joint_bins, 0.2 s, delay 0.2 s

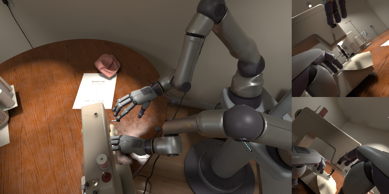R joints -10 38 124 1 -53 -21, 620 -141 151, 60 16 -78, 76 20 62, 106, tips 16 -12 136, 29 117 137, 6 116 138, -18 116 134. L joints -24 67 90 14 -49 -26, 705 -54 56, 61 -20 -77, -73 24 -64, 79, tips 17 -4 137, 27 -100 138, 5 -99 138, -16 -99 134. Camera 648 291 811, -14 -61 -78, -97 26 -2

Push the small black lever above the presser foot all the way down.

131 134 126 125 124 129 255 128 128 128 128 128 128 128 128 128 128 128 128 128 128 128 128 128 128 182 128 128 128 128 128 128 128 128 128 128 128 128
